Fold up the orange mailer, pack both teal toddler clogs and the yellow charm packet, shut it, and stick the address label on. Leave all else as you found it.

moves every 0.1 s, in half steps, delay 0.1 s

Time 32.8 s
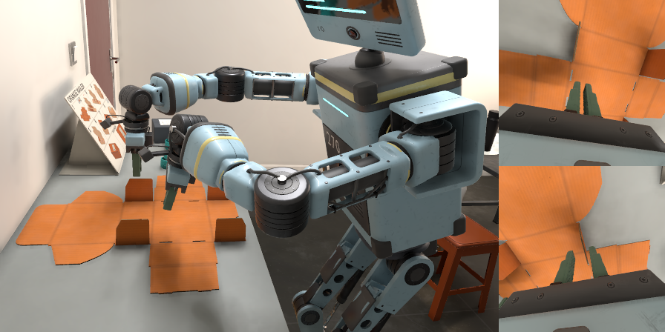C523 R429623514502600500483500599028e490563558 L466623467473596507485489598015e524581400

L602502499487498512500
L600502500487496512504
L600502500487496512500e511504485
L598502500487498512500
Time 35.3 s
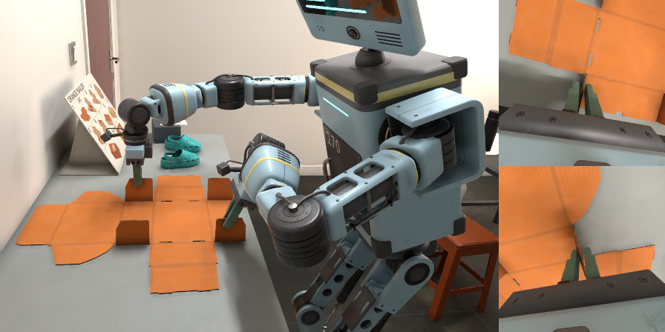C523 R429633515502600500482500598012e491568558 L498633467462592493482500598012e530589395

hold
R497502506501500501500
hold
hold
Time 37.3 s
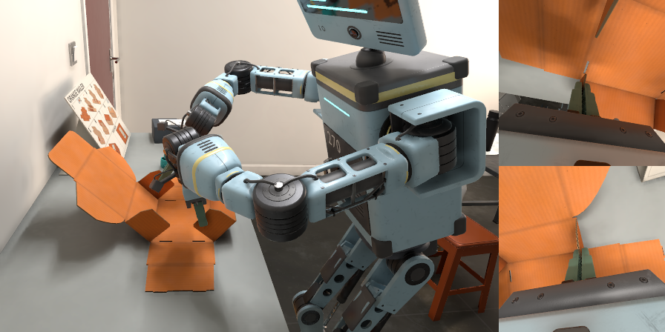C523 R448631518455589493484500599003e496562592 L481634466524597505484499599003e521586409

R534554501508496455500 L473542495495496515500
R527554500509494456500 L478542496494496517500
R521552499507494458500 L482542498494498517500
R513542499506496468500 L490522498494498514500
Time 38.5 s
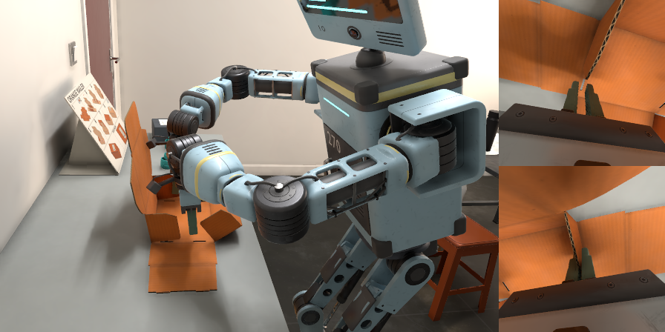C523 R456640518491600498483501598002e495566586 L478636465509600502487499599014e522584405

L507456502501532507500
L507462502501532504500
L504468502500532503500
L503472500500532503500
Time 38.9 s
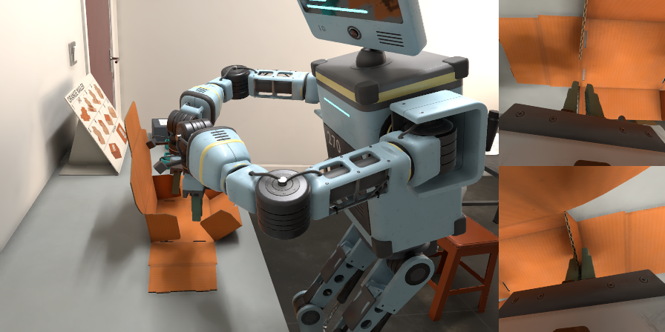C523 R456640518491600498483501598002e495566586 L480626465504600501512499599014e522580403

L504472502500532503500
L503470500501532504500
L503472500501532504540
L506480500500534503540
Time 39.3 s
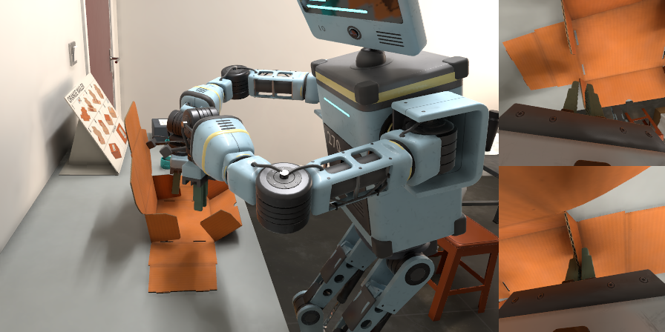C523 R456640518491600498483501598002e495566586 L481620466501600500536499593016e522577402

L510492502497534503540
L511500503497534503540
L510502502497536503540
L511502500497536503540e503490492
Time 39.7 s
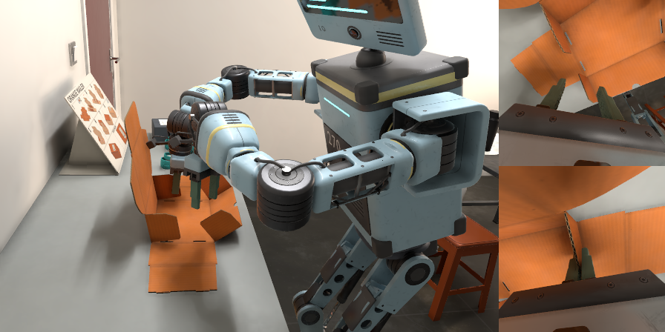C523 R456640518491600498483501598002e495566586 L484618466498600499560502580074e522575401

L511502500497534503529
L511502500497534503500
L513502502497534503500
L513500502498534504500
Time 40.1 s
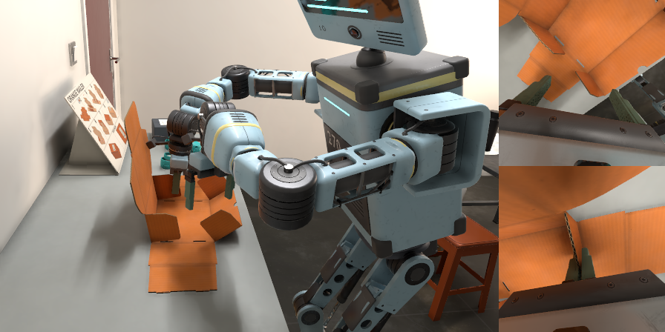C523 R456640518491600498483501598002e495566586 L487618466495600497579506561110e523574399

L511500500498536504500
L511502500497536503500
L510504502496534504500
L507508502497534503500
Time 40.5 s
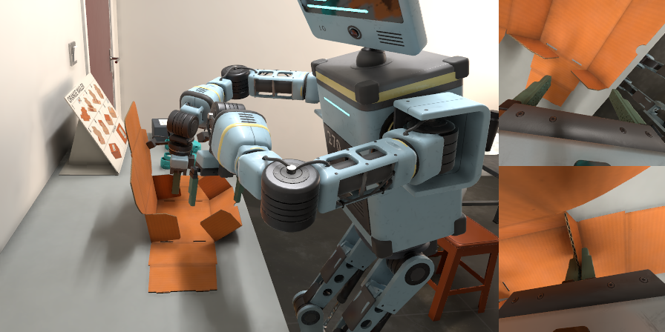C523 R456640518491600498483500598002e495566586 L491618467491600497592510537110e524574397

L504512502497532503500
L503512500499522501500
L500508500500510500500
hold
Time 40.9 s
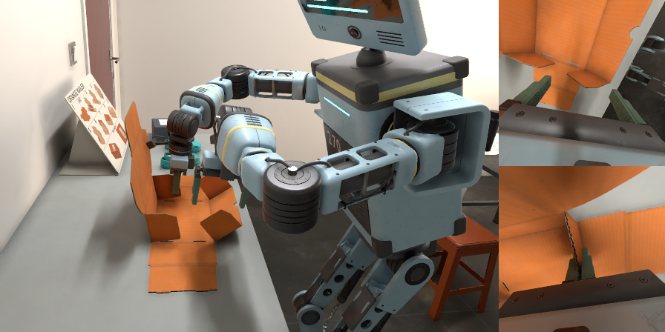C523 R456640518491600498483500598002e495566586 L492620467488599498598512518110e524574396

hold
hold
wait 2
L494502500
L493502498
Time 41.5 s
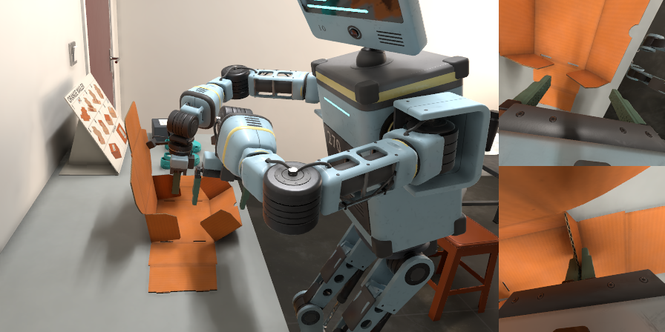C523 R456640518491600498483500598002e495566586 L492620467488599498598512518110e524574396

hold
hold
L497504500
R506520500502500493500 L493522498500502500500
R510522502502502493500 L489538497500506500500
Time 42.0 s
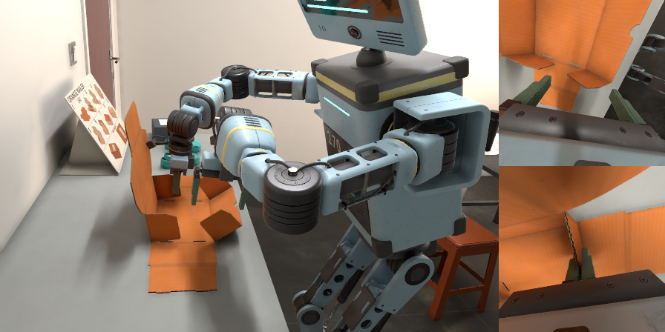C523 R456640518491600498483501598002e495566586 L492621467488599498598512517110e525575396

R514524503502502493500 L483532494
R515524505502502493500 L479516495
R514520503 L479502498
L476496498
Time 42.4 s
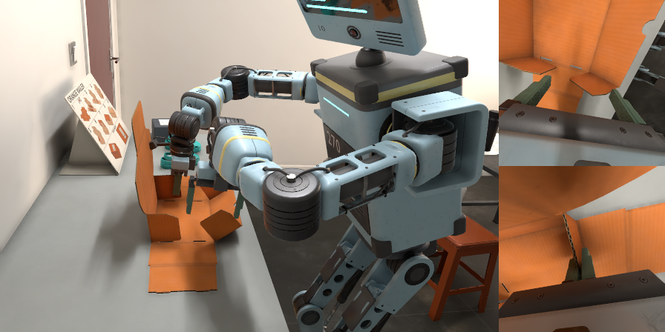C523 R457641518490599498484500599003e495566587 L488626466489599498598512515110e525577397

L463496496
L449496492
L442500491
L442508491499500501500e488490516
